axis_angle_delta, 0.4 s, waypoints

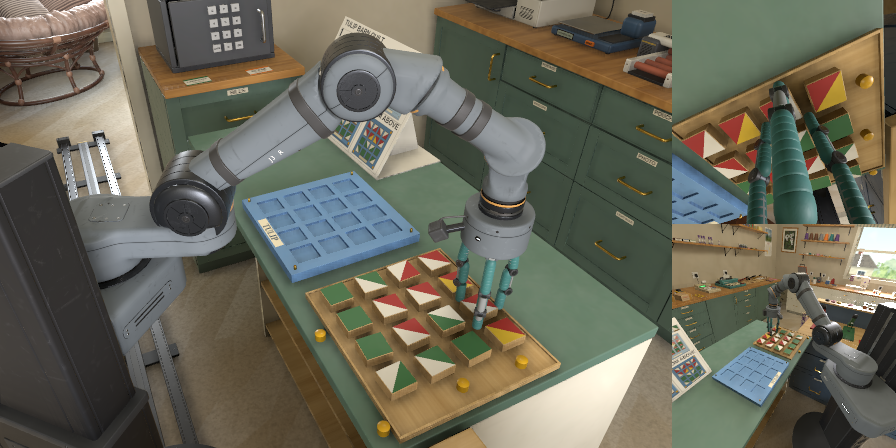R 286 -556 30, 0 0 -100, -41 -91 0, 59. Base. Camera -411 -568 671, 76 29 -58, 36 -93 0

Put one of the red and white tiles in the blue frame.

position: -0.1 0.1 -0.2; rotation: -0.93 -0.36 -0.04 0.5; gripper: 4.4
base: 0.0 0.0 0.0
